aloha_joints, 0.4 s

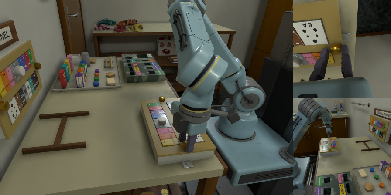R joints -163 -40 -98 111 -66 81 51, 400 264 55, 0 0 -100, -12 99 0, 29. Torso joints 321. Camera 576 600 388, -17 -86 -48, -98 19 2
[-2.847, -0.700, -1.719, 1.939, -1.156, 1.416, 0.892, 0.40, 0.321]

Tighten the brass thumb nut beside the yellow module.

[-2.817, -0.764, -1.626, 1.970, -1.241, 1.483, 0.152, 0.40, 0.321]
